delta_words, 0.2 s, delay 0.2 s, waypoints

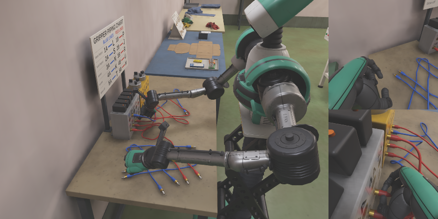R -140 779 1166, -50 86 -5, 28 22 94, 1, tips 15 34 107, 19 55 109, 7 45 62, -10 43 55, -22 42 50. L -85 638 656, 10 87 49, 98 1 -21, 13, tips 18 -27 106, 17 -67 108, 6 -43 74, -10 -40 66, -22 -39 59. Base. Camera 818, 0 53 85, 100 0 0

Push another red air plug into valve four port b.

R right 1 up 1 near 1 tipaway 0 open 8t503495501i498510498m500499509r500498507l501497509 L right 1 open 1t500500500i500500500m500500499r500500500l500500500 B500501500
